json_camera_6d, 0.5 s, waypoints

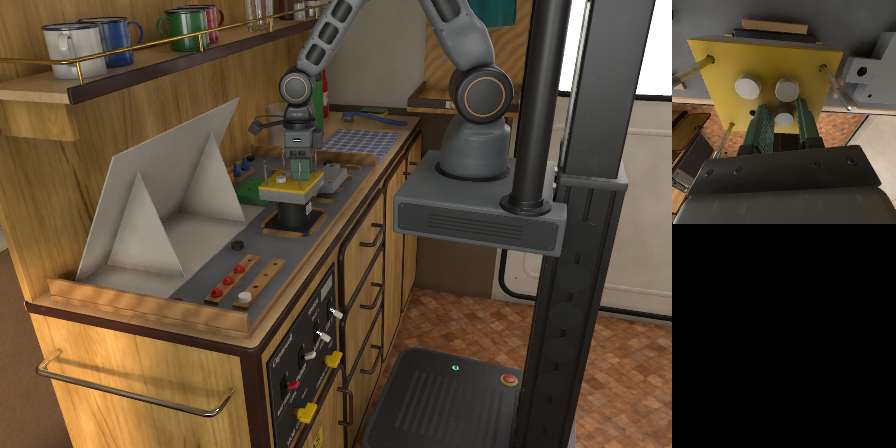R -75 -114 1183, 2 90 44, 6 -44 90, 30. Base. Camera 1341, -2 -90 -44
{"arm": {"position": [-0.075, -0.114, 1.183], "rotation": [-0.998, -0.011, 0.064, 0.062, -0.437, 0.898], "gripper": 0.030}, "base": [0.000, 0.000, 0.000]}

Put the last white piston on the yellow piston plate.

{"arm": {"position": [-0.077, -0.128, 1.174], "rotation": [-0.998, 0.000, 0.059, 0.053, -0.436, 0.898], "gripper": 0.029}, "base": [0.000, 0.000, 0.001]}
